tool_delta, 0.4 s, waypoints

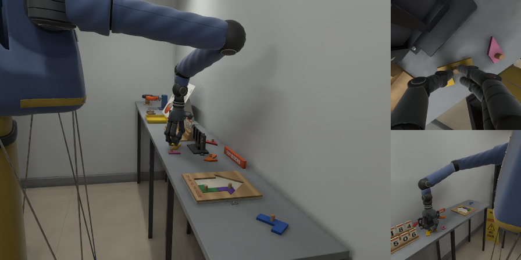R -80 436 1459, -5 100 1, -52 -2 -85, 10, tips 0 -16 177, 15 12 178, -15 20 178. Base. Camera 1321, 1 25 97, 100 -5 0

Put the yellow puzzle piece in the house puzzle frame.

R500500496500500500490t500503498i500493496m500500500 B500500500
